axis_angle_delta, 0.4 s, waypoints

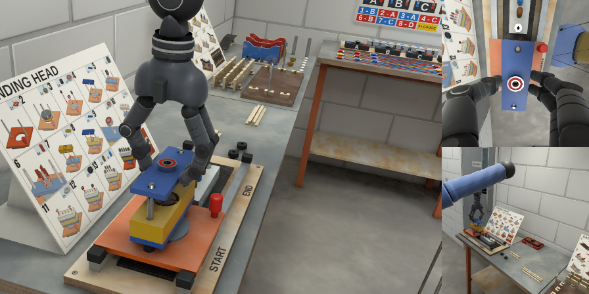R 660 40 181, 0 1 -100, -100 8 0, 50, tips 0 -37 176, 15 36 178, -15 36 178. Base. Camera 494 626 521, 12 -89 -44, -98 -19 10

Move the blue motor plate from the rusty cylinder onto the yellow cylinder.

position: 0.0 0.0 -3.8; gripper: 3.5; thumb: 0.0 1.7 -0.4; index: 0.0 -1.4 -0.3; middle: 0.0 -1.4 -0.3
base: 0.0 0.0 0.0
